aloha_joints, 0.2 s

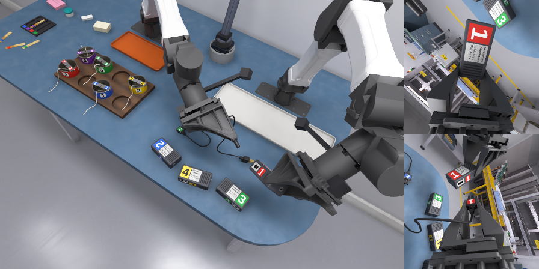R joints 51 40 76 -13 84 107, 434 261 213, 52 82 -22, 38 1 93, 20. L joints -27 17 78 54 52 8, 478 393 200, 64 -36 -68, -18 79 -59, 45. Camera 731 338 687, -46 -24 -85, -55 83 6
[-0.475, 0.292, 1.360, 0.945, 0.911, 0.132, 0.59, 0.892, 0.699, 1.326, -0.230, 1.458, 1.868, 0.27]

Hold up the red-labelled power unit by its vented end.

[-0.449, 0.240, 1.394, 0.886, 0.857, -0.040, 0.46, 0.892, 0.707, 1.314, -0.225, 1.458, 1.868, 0.13]
